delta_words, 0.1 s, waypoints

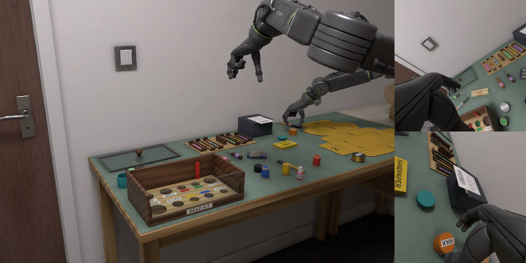R 443 448 1515, 4 99 13, -96 0 27, 46, tips 13 10 104, 20 69 105, 5 68 105, -8 34 56, -18 33 50. L 139 153 987, 0 100 0, 70 0 -72, 81, tips 13 11 103, 20 -89 104, 5 -90 105, -8 -33 56, -18 -33 50. Base. Camera 500, 0 31 95, 100 0 0

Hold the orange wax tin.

R down 29 tipaway 0 close 1t500500500i500500500m500500500r500500500l500500500 L right 0 tipaway 0t500500500i500500500m500500500r500500500l500500500 B500500500
